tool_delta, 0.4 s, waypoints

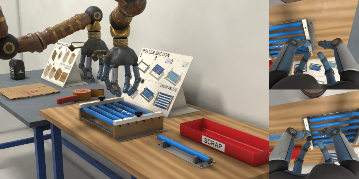R -59 401 1696, 0 100 0, 36 0 93, 46, tips 0 -33 179, 33 0 179, 0 33 179, -32 0 179. L -187 401 1982, 0 100 0, -94 0 35, 45, tips 0 32 179, 33 0 179, 0 -32 179, -32 0 179. Base. Camera 582, -1 23 97, 100 2 0

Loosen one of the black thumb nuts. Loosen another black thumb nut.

R500500500500500500499t500500500i500500501m500500501r500500500 L500500500500500500501t500500500i500500500m500499500r499500500 B546415561
